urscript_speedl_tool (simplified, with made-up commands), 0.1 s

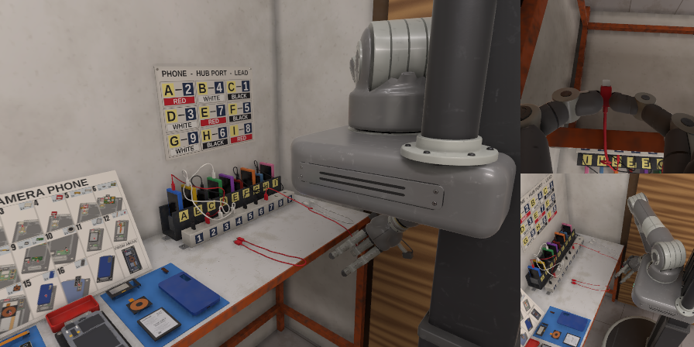R 300 544 951, -46 74 50, -72 2 -69, 5, tips 0 -17 157, 30 125 156, 0 12 159, -30 124 158. Base. Camera 1267, -1 27 96, 100 4 0

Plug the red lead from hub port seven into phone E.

speedl(in_tool([0.029, 0.002, 0.065, 0.50, -0.06, 0.08]), a=5)
rq_move(255)
set_thumb([0.000, 0.000, 0.000])
set_index([0.000, 0.000, 0.000])
set_middle([0.000, 0.000, 0.000])
set_ring([0.000, 0.000, 0.000])
set_base([0.000, 0.000, 0.00])
